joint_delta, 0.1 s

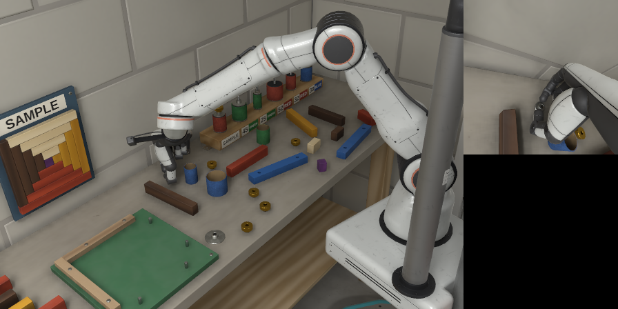R joints -45 30 93 -61 56 76, 605 388 -1, 0 0 -100, 95 -30 0, 10, tips 25 43 155, 25 87 157, 9 64 89, -15 61 80, -31 59 72. Torso joints 410. Base. Camera -517 894 832, 71 -46 -54, -57 -82 -5

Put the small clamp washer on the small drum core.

R500499499502502496490t500509497i501491497m500499500r500501500l501500500
